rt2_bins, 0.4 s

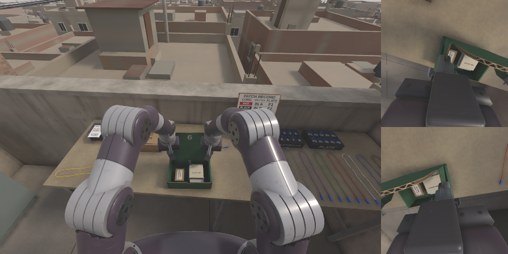R 511 -104 184, 19 -2 -98, -10 -100 0, 2. L 514 97 183, 17 2 -98, 10 -100 0, 3. Base. Camera 25 -1 837, 72 -1 -69, -1 -100 0

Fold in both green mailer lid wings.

0 128 129 128 128 128 122 247 128 126 130 128 127 134 247 128 128 128
